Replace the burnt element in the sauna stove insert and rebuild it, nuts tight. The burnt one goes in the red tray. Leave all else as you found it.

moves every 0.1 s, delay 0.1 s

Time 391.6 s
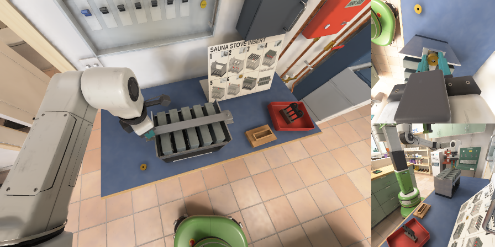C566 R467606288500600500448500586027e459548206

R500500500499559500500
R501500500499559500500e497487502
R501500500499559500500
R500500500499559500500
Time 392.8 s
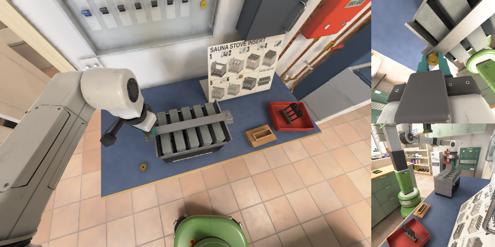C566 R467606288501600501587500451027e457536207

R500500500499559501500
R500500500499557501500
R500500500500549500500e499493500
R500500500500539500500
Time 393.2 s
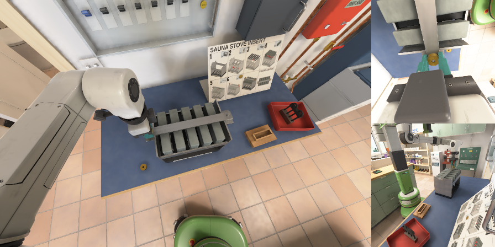C566 R467606288500600500519500402027e456534208

R500500500499530500500
R500500500499524500500
R500500500500519500500
R500500500500515500500
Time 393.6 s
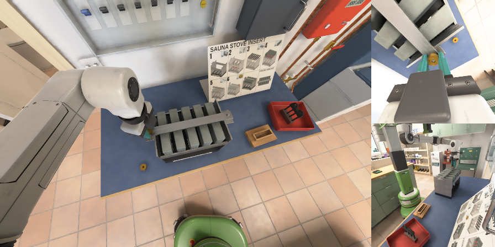C566 R467606288500600500473500404027e456532208

R500500500500509500500
hold
R500500500500503500500
hold
R500500500500503500515
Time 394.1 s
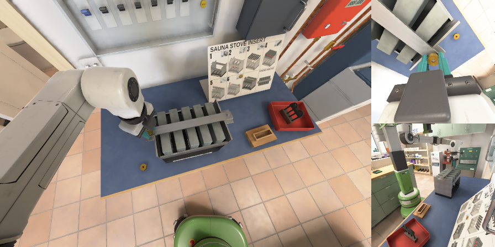C566 R467606288500600500462500408027e456532208

hold
hold
hold
hold
hold
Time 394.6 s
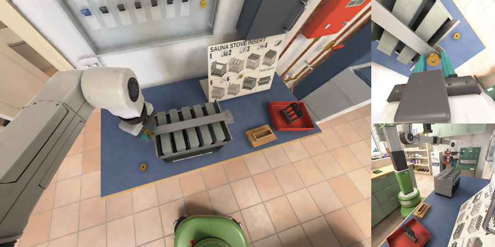C566 R467606288500600500460500408042e456532208

R500498500500500500500
R500488499500498500500
R498479496500495500500
R489482483500486500500e499486481
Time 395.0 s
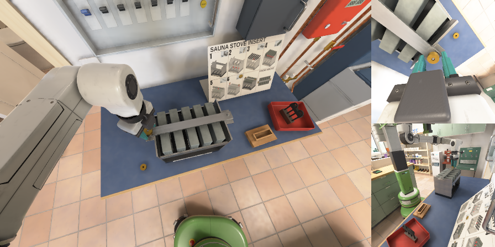C566 R467602288500600500462500408042e456531208

R481492470500476500500
R475508462500470500500
R475523463500468500500
R479536468500468500500
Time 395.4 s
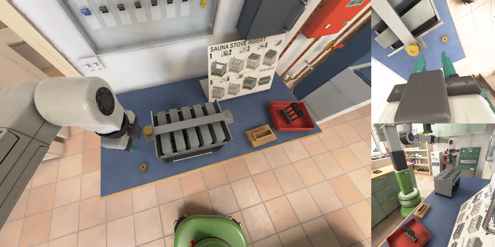C566 R458602275500600500497500400042e456528196

R484543474500468500500e507525478
R488549481500468500500e507527487
R490552486500468500500e507530493
R493553490500467501500
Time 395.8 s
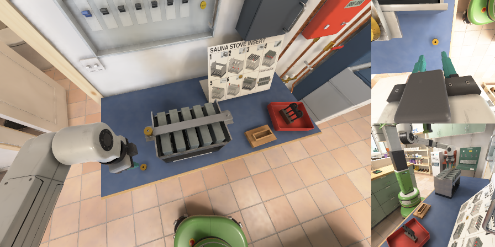C566 R452622265501600500544500410042e459540186

R495552493500468501500
R498550496500470500500
R499546498500473500500
R499534499500479501500
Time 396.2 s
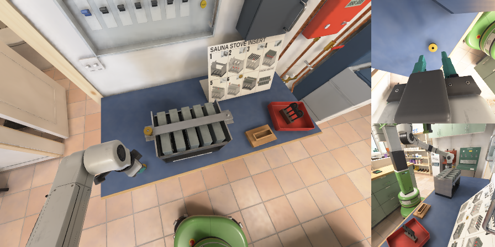C566 R450644262501600500580499440042e463555186

R499522499500486501500
R500511499
R500503500500498500500
Re499497500
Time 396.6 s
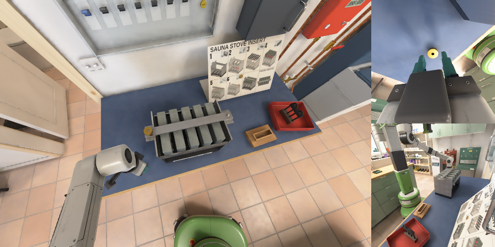C566 R450653262500600500589500455042e466563188

hold
hold
hold
hold
R500509500
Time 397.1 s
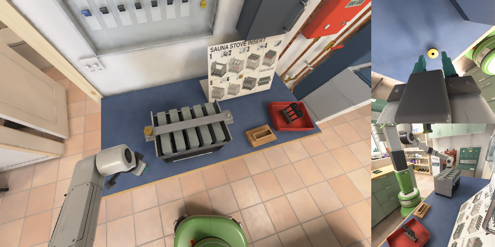C566 R450653262500600500589500455042e466562188

R500517500
R501518500
R501515500
R500511500
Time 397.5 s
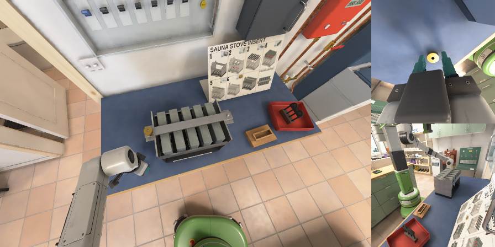C566 R450659262500600500589500455042e467565189

R500507500
hold
hold
R500500500500500500478
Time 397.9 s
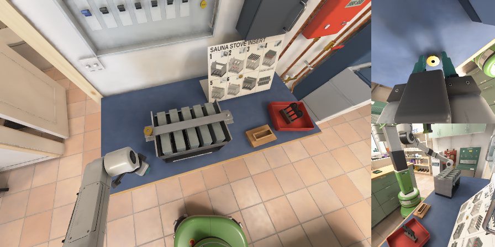C566 R450662262500600500589500455042e468567190

hold
hold
R500499500
hold
hold
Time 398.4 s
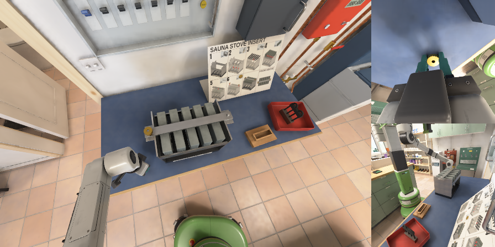C566 R450662262500600500589500455029e468567190

hold
hold
R500489500
R500476500500498500500
R501465500500492500500e493481491
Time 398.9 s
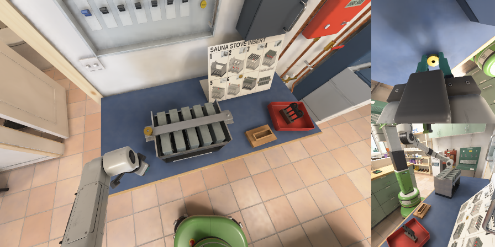C566 R450659262500600500590500455029e468566190

R503458501500486500500e493480490
R505451501500483500500e493478490
R507448503500481500500e493477491
R510447505500480500500e493478494
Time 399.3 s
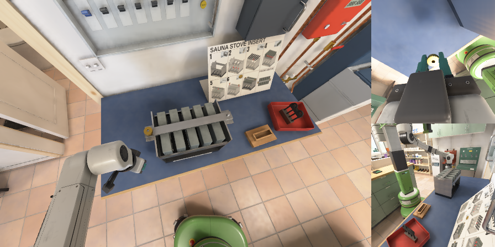C566 R451640263500600500597500475029e465558185

R513448506500480500500e494481497
R518450508500480499500e494481501
R524453511500480499500
R530457514500480500500
